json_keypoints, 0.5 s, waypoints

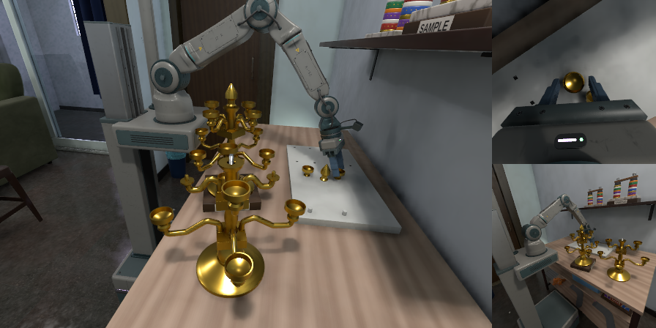R 688 -115 57, 33 -17 -93, -44 -90 0, 56. Base. Camera 439 -885 439, -9 89 -45, 99 12 3
{"arm": {"points": [648.2, -95.0, 168.1, 704.6, -80.8, 56.5, 671.1, -148.9, 56.7]}, "base": [0.0, 0.0, 0.000]}

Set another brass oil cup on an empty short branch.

{"arm": {"points": [648.9, -96.0, 163.5, 705.6, -81.4, 52.1, 672.1, -149.5, 51.9]}}
